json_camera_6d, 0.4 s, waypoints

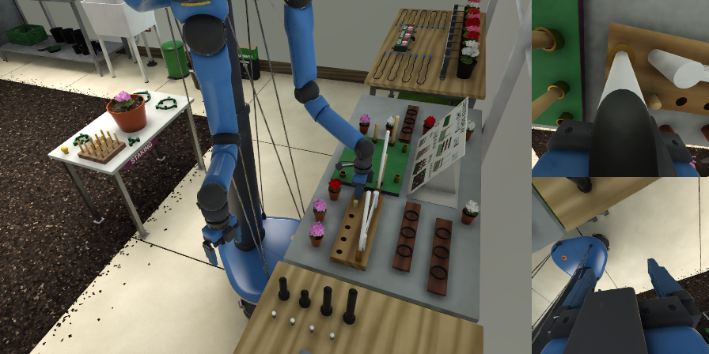R -122 218 1094, 8 75 66, -62 55 -55, 94. L 379 65 1474, 8 75 66, -41 63 -66, 17. Base. Camera 1097, -8 -75 -66
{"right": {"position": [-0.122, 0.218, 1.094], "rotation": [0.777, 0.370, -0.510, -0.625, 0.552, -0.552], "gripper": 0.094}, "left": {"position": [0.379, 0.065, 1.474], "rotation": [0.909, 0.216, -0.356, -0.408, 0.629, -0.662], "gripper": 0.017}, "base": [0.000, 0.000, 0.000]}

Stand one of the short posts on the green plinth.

{"right": {"position": [-0.122, 0.218, 1.094], "rotation": [0.777, 0.370, -0.510, -0.625, 0.552, -0.552], "gripper": 0.094}, "left": {"position": [0.374, 0.028, 1.453], "rotation": [0.909, 0.216, -0.356, -0.408, 0.628, -0.662], "gripper": 0.000}, "base": [0.000, 0.000, 0.000]}
